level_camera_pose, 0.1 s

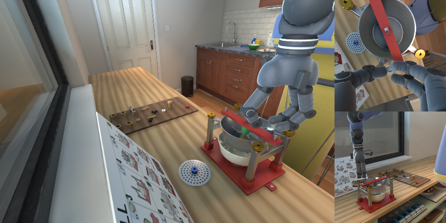R 245 247 332, -1 100 0, 100 1 -1, 8, tips 0 -18 158, 15 13 160, -15 12 160. Base. Camera 455, -3 49 87, 100 6 0
R561562333499600500600501499008t500500500i500500500m500500500 B500500500

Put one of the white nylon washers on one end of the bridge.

R567564328500600500600500499000t500505498i500495497m500496498
